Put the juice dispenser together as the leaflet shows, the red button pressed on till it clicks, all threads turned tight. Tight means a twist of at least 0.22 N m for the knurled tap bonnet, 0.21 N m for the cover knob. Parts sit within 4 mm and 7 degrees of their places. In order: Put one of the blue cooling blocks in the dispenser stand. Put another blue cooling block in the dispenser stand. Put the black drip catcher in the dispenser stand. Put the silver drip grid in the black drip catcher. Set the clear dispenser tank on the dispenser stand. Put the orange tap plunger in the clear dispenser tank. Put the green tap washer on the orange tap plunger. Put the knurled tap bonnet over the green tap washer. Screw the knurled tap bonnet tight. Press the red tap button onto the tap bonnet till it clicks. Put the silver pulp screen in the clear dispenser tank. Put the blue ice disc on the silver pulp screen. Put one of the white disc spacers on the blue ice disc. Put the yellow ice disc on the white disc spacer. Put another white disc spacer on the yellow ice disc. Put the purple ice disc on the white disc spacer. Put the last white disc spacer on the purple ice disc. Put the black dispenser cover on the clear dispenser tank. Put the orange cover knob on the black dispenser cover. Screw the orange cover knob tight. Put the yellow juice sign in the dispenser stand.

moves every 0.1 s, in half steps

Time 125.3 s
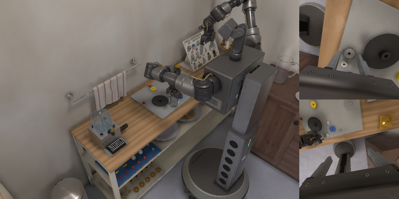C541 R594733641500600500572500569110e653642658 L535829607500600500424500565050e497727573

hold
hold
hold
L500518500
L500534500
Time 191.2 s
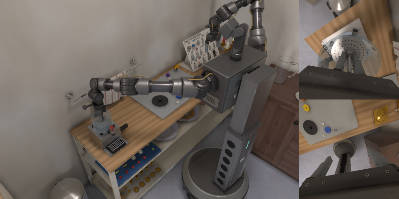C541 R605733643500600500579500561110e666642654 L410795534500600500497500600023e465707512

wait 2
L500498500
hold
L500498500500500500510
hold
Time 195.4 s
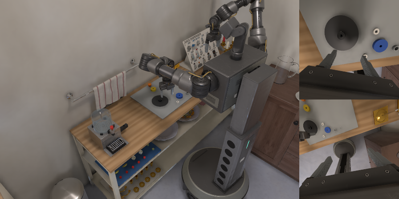C541 R605733643500600500579500561110e665641654 L522815615500600499594500534075e491713579

L582542557500528500500e575536567
L577534557502524501500e575532560
L574534552502522501500e574532552
L560528543503520499500e565522544
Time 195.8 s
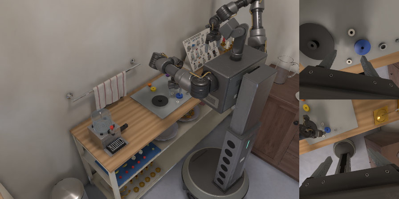C541 R605733643500600500579500561110e666642654 L542825629500600499599500513075e508721592

L545522533501516498500e549516528
L532516524500512500500
L522512517500508500500
L513506509
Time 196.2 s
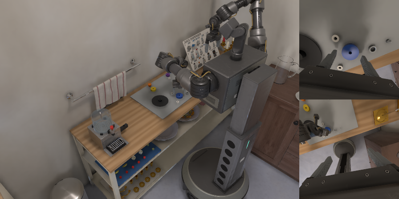C541 R605733643500600500579500561110e665642654 L549829635500600499600500503075e517724597

hold
hold
hold
hold
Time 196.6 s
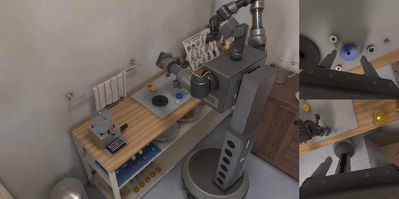C541 R605733643500600500579500561110e666642654 L550829635500600499600500503075e517724597

L500500500
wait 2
L498512499
L497524501
L498526499
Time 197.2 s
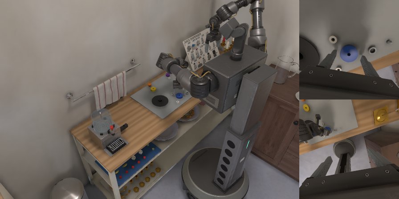C541 R605733643500600500579500561110e666642654 L550831635500600499600500503075e518726597

L500518500
L502510501
hold
hold
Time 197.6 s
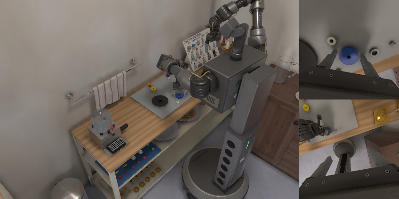C541 R605733643500600500579500561110e666642654 L550834635500600499600500503075e518728597

L500498500502500501495
hold
L498500499500500500500
hold
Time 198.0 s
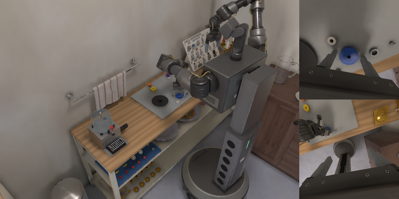C541 R605733643500600500579500561110e666642654 L550834635500600500600500503075e518728597

hold
hold
hold
L500498500500500500495
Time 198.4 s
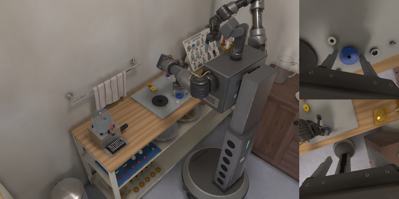C541 R605733643500600500579500561110e666642654 L550834635500600500600500503070e518728597

hold
L500500500500500500495
hold
L501500498500500500495
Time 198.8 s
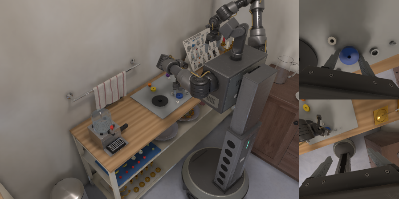C541 R605733643500600500579500561110e666642654 L550834635500600500600500503060e518728597

hold
L500500500500500500495
hold
L500500500500500500495
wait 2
L497474498
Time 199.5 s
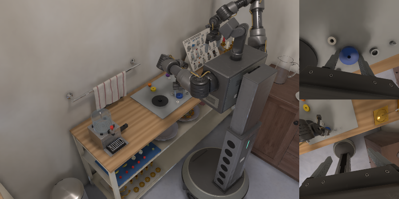C541 R605733643500600500579500561110e666642654 L550834635500600500600500503057e518728597

L489450491500496500500
L463442473500486500500
L437446450500478500500
L420452439500474500500
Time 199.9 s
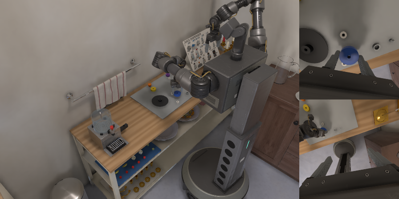C541 R606733643500600500579500561110e666642654 L543823630500600500599500512057e508720592

L415458436498472499500e415462436
L414462435498470499500e419464431
Re499500502 L415462433498470499500e425464425
L415460433499472502500
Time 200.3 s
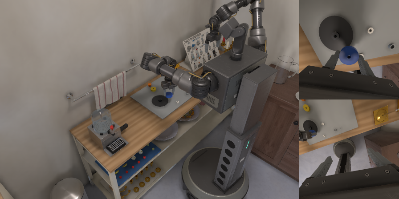C541 R605733643500600500579500561110e666642654 L524814616500600500594500533057e490712577

L416462434499472502500
L416462434500472500500
L415462436498472499500
L417460437498470499500
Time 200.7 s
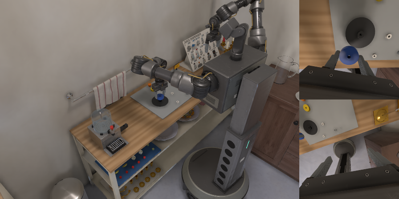C541 R605733643500600500579500561110e666642654 L506806602500600500586500552057e477706559

L417460437500470500500
L416462434499472502500e465472404
L416462434499472502500e475468408
L414460435499470502500
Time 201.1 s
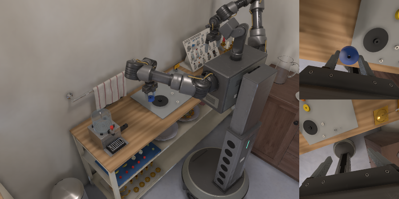C541 R605733643500600500579500561110e666642654 L488798589500600500573500569057e470700538

L415460436498470499500
L417462437500472500500
L415462436499472502500
L415462436499472502500
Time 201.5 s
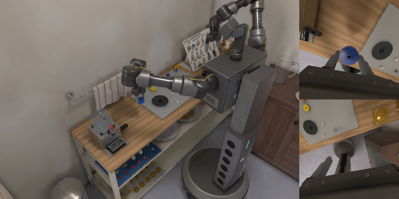C541 R605733643500600500579500561110e666642654 L471790575500600500556500583057e467697519

L415460436500470500500e502484429
L416462434500470500500
L416460434499472502500
L415460436499472502500
